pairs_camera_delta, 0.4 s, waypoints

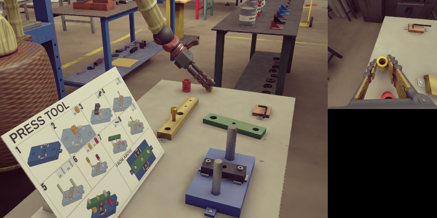R 192 -117 1420, 71 68 21, -15 44 -89, 32. Base. Camera 567, -1 -90 -44

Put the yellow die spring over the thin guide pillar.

position x=-14 y=+14 z=-146 rotation rx=+0.7 ry=+6.2 rz=+4.6 grip=-10 | base forward=+0 left=+0 turn_left=+0.0
